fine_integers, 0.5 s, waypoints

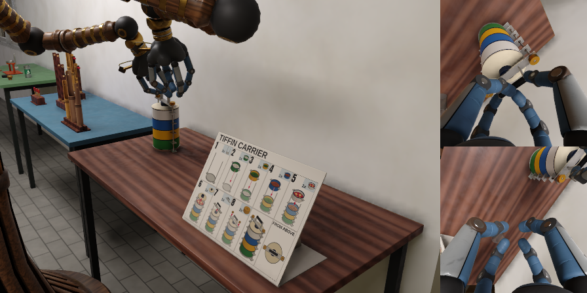R 534 -211 304, 29 2 -96, 85 -47 25, 34, tips 0 -27 179, 27 0 179, 0 26 178, -26 1 178. L 688 -2 247, 48 -14 -87, 27 96 0, 62, tips 0 40 179, 7 0 164, 7 -42 179, -7 0 165. Base. Camera -442 -1136 581, 75 57 -34, 60 -80 0
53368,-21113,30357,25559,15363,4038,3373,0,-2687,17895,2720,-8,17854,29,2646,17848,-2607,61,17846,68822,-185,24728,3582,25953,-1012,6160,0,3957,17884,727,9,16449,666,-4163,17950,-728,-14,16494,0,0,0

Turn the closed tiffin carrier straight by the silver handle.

53299,-21068,30414,25557,15363,4051,3358,0,-2752,17812,2734,-18,17852,20,2681,17863,-2641,51,17862,68663,-203,24191,3583,25939,-919,4705,0,571,16021,1,8,15903,25,831,14931,162,-14,15861,6,-25,0
